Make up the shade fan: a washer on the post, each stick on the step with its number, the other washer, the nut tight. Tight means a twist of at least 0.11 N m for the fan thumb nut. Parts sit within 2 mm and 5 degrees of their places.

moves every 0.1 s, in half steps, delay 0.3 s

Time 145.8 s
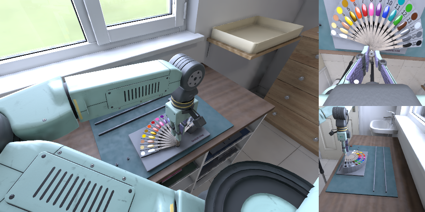C544 R515608328500600500582500558014e443538273

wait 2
R500506500
R500512500
R500512500
R500510500
R500508500
R500508500
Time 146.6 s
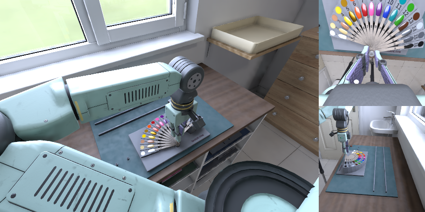C544 R515610328500600500582500558014e443538273

hold
hold
hold
R500500500500500500510
hold
hold
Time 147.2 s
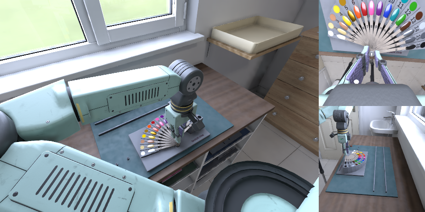C544 R515611328500600500582500558014e443539274

hold
R500494500
R501484498
R492472493500498500500
R477464485500496500500
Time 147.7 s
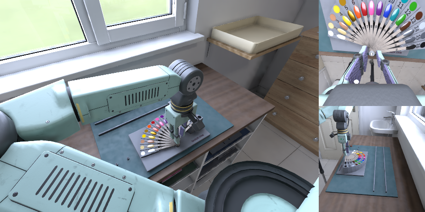C544 R515611328500600500582500558024e443539274

R453468469500494500500
R431482452500494500500
R416494441498492499500
R413500438497492501500
R413506438499492502500
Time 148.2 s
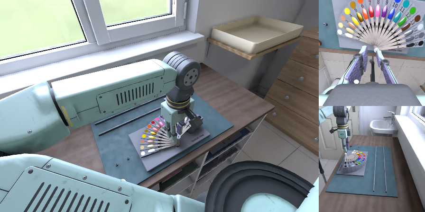C544 R510604325500600501580499560024e442538265

R412510439499494502500
R412514439499494502500
R412520439499492502500e534534386
R418534442499492502509
R425548446497492501500
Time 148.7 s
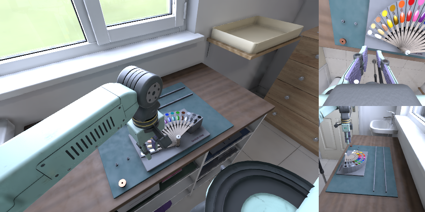C544 R488605309500600501576499565024e441547231

R441558458497492501500
R464562475499494502500
R483552490
R493536496
R498518499
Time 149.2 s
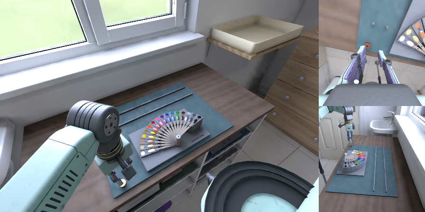C544 R469613296501600500572500569033e450558206

hold
hold
hold
hold
hold
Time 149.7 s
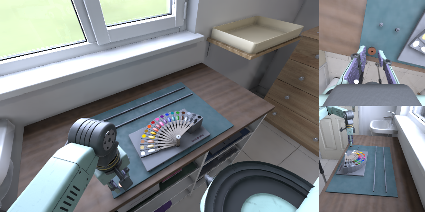C544 R466622293500600500571500571033e451562204

R502512501
R502524501
R500526500
R500520500
R500512500
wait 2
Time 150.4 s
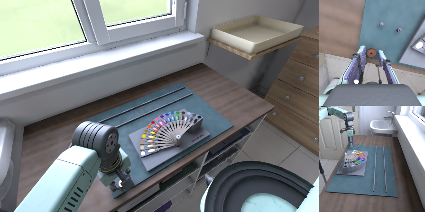C544 R466626293500600500571500571033e451564204

R500498500500498500467
hold
R500500500
hold
hold
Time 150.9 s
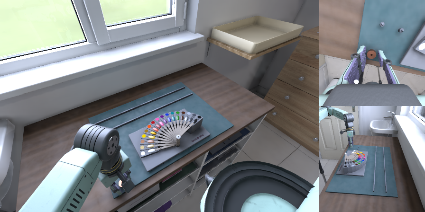C544 R466628293500600500571500571033e451565204

hold
R500498500
R500488500
R500472500
R503446502
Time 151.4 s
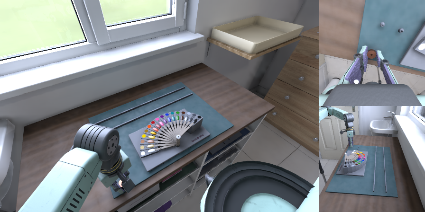C544 R466628293500600500570500571023e451565204

R509424508
R526412519
R544416532
R564436545
R579464556
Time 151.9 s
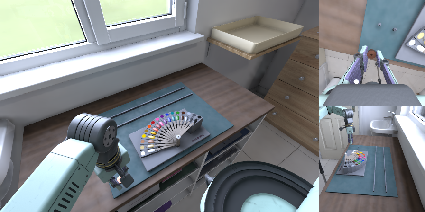C544 R467617294499600500570500571023e451559205

R590484564
R594496566
R594500566e480456626
R593502564
R591502563
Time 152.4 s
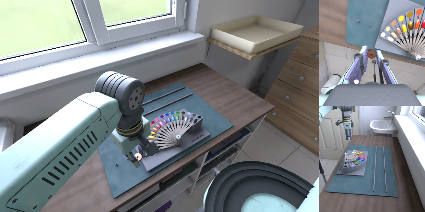C544 R481603304499600499570501571023e443546226

R585504561e504490631
R574504553e504516619
R558508540
R531510522
R513512510
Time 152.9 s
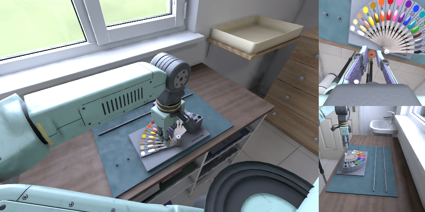C544 R507604322499600499570501571023e442537260

R503512504
R502508501
R500504500
hold
hold
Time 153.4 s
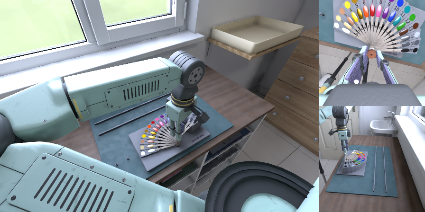C544 R515606328500600500570500571023e443539273

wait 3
R502502501
R502508501
R500512500
hold
R500502500
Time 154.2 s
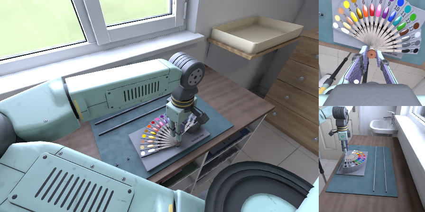C544 R515607328500600500570500571023e443539274

hold
hold
R500500500500458500500
R500500500500416500500e497498496
R500500500500396500500e498502499
R500502500500396500500e501496498
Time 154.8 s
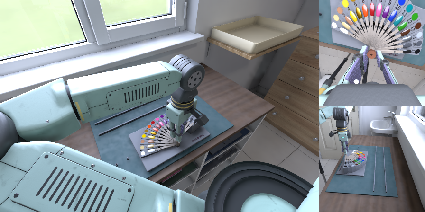C544 R515608328500600500569500573023e443540274

R500502500500396500500e500500500
R500500500500394500500
R502500501501394498500e498506499
R502500501502392501500e500502500
R500500500500394500500e497508501
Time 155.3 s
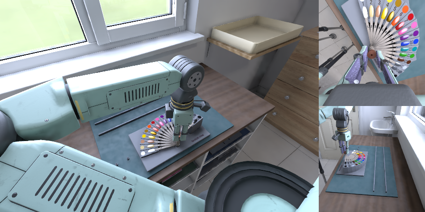C544 R515609328500600500484500599023e443539274

R502502501500392500500e499502502
R502502501501394498500e501498498
R501502503501390498500e498506499
R502502501501390498500e499498497
R502502501500394500500e501500503
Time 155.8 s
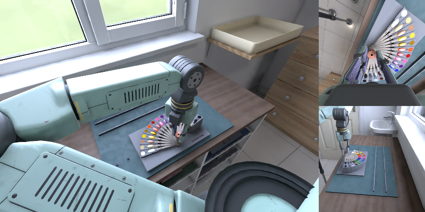C544 R515609327500600499415500553023e443539274

R502502501500394500500e501500503
R501502503500392500500e500498500
R502502501501394498500e500504500
R503500502501394498500e501498498
R501500503500394500500e497512505
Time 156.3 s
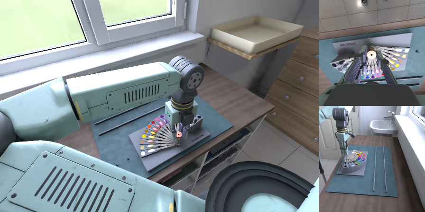C544 R515609328500600500412500453023e443539273

R501502503500392500500e501502503
R502502501501392498500
R501500503503406499500
R501500503500480500500e502494501
R499500502500560500500
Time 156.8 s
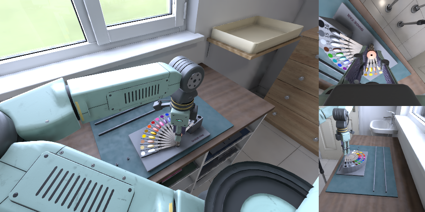C544 R515609327500600499487499401023e443539274

R499500502500604500500
R499500502500616500500
R499500502500616500500e489548512
R499500502500616500500
R499500502500616500500e495528509
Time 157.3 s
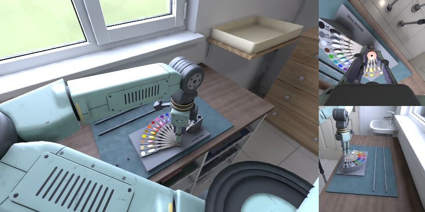C544 R515609327500600500476500403022e443540274

R501500503500618500500
R501500503500616500500
R501500503501616498500
R501500503501616498500
R501500503501616498500
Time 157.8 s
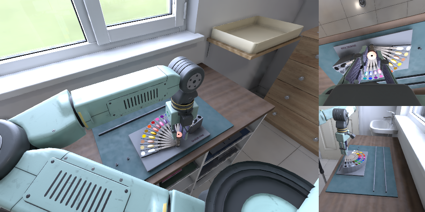C544 R515609327500600499402500479022e441549276

R501500503501618498500
R503500504501618498500e499540511
R503500504501614498500e502520508
R503500502501614498500e500502500
R503500502501616498500
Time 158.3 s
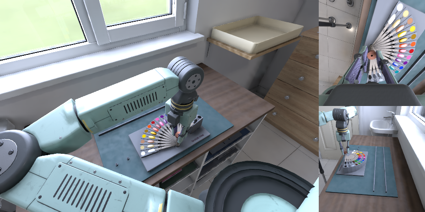C544 R515609327500600500432500573022e440558278

R502500501501616498500e501500498
R502500501501618498500e502490497
R502500501500618500500
R502500501500616500500e502512505
R502500501500614500500e500496500
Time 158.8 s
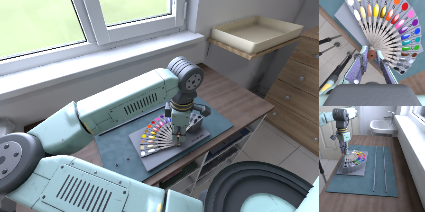C544 R515610328500600500525500597022e440561279

R503500499500616500500
R503500499500616500500e501506503
R500500500498614499500e501490498
R500500500500614500500
R500500500500614500500
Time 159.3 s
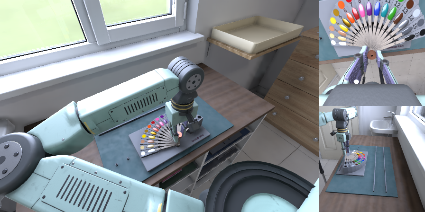C544 R515610328500600500596500528022e440561279

R500500500500608500500
R500500500500568500500
hold
hold
hold
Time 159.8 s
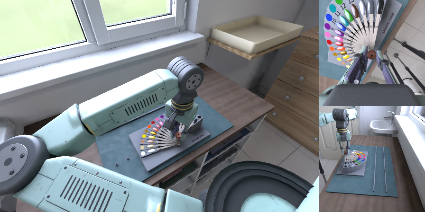C544 R515610328500600500577500436022e440564280

R500500500500456500511
R500500500500412500500
R500498500500388500500
R500500500500388500500
R498500499500388500500
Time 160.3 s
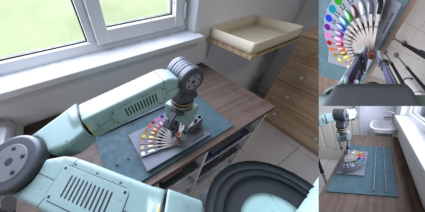C544 R515610328500600500586500449026e440564280

R500500500500388500500
R500500500500388500500
R500500500500386500500
R500500500500388500500
R500500500501386498500
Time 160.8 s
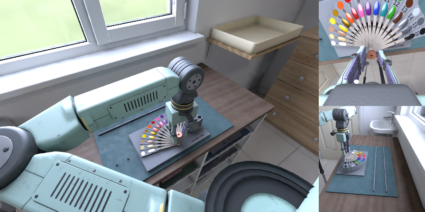C544 R515610328500600500589500545033e440555278

R500500500501388498500
R500498500500390500500
R500498500500390500500
R500500500500390500500e505474491
R500500500500390500500e501494498
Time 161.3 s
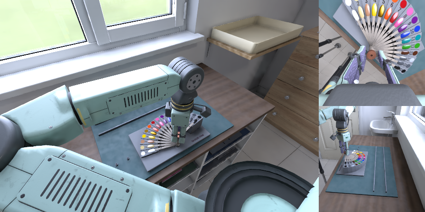C544 R515610328500600500509500600033e442545275

R500500500500386500500e501496498
R500500500500388500500e498504499
R500500500500388500500
R500500500500390500500e497506501
R500500500500388500500e498502499
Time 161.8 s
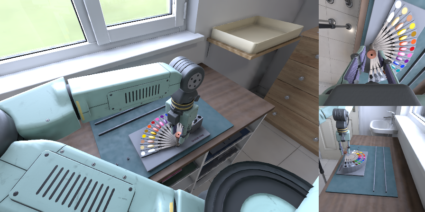C544 R515610328500600500421500561033e443539274

R500500500500388500500e497506501
R498500499500388500500e500502500
R500500500500388500500e501496498
R500502500500390500500e501504503
R500500500500388500500
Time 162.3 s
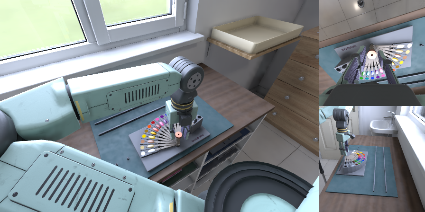C544 R515609328500600500406500466033e443539274

R500500500500388500500e499506502
R500500500500386500500e500500500
R502500501500404500467
R500500500500476500500
R500500500500560500500e492528507
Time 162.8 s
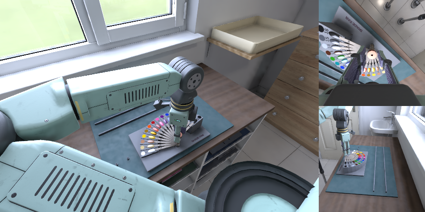C544 R515610328500600500468500405033e443538273

R500500500500604500500
R501500503500616500500
R501500503502616501500
R501500503501616498500e493548512
R501500503501616498500
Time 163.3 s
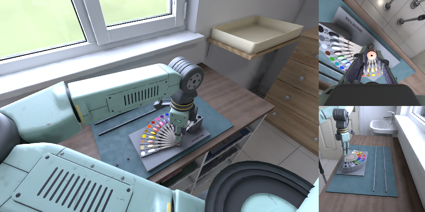C544 R515610327500600500459500409023e442542274

R501500503501614498500
R501500503502616501500
R501500503500614500500e496540511
R501500503501618498500
R501500503501616498500
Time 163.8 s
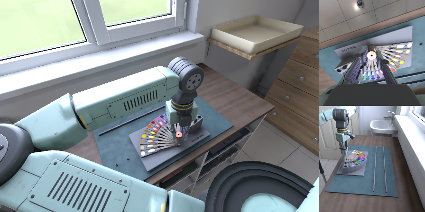C544 R515610327500600500403500478022e440552277

R502500501501616498500
R502500501500614500500e498498499
R502500501500616500500
R502500501500616500500e501504503
R502500501500616500500e502494501
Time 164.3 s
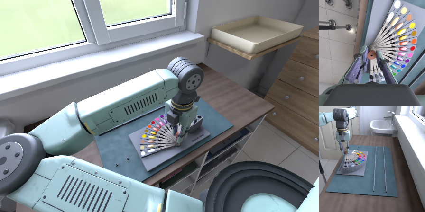C544 R515610328500600500437500578022e440561279

R502500501500614500500
R502500501500614500500
R502500501498616499500e500494500
R502500501500614500500
R500500500500614500500e498506499
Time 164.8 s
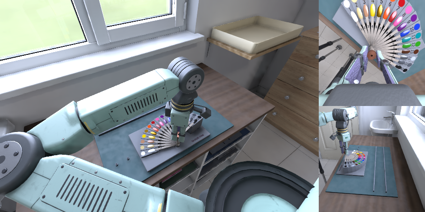C544 R515610328500600500533500594022e440561279

R500500500500616500500e501492498
R500500500500616500500e501490498
R500500500500614500500
R500500500500612500500
R500500500500614500500
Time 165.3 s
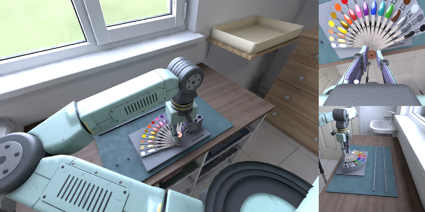C544 R515610328500600500595500530022e440561279

R500500500500606500500
R499500502500570500500
R499500502500530500500
hold
hold
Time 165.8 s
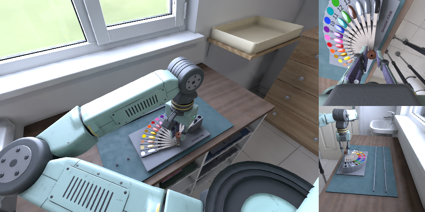C544 R515610328500600500573500431022e440566281

R499500502500452500511
R499500502500406500500
R500500500500382500500
R500500500500384500500
R500500500500382500500
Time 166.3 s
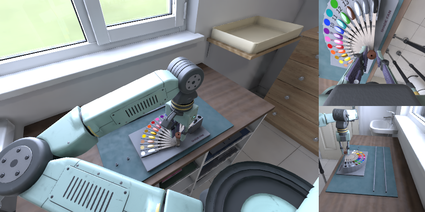C544 R515610328500600500582500443025e440567281

R500500500500386500500
R501500498500382500500
R500500500500386500500
R500500500500384500500
R500500500501382498500
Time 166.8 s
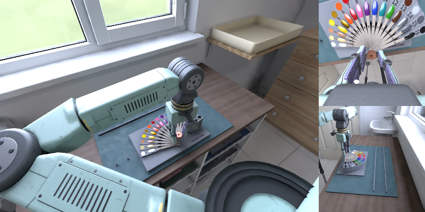C544 R515610328500600500591500542033e440557278

R500498500501382498500
R500498500500384500500
R500500500500384500500
R500500500500384500500
R500500500500382500500e509464491
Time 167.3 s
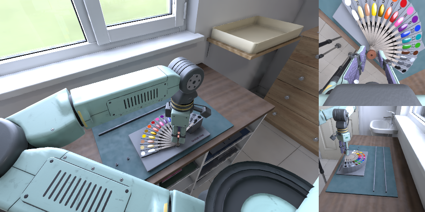C544 R515610328500600500509500600033e441547276

R500500500500384500500e501494498
R500500500500386500500
R500500500500386500500e497506501
R500500500500386500500e499500497
R500500500500382500500e497508501
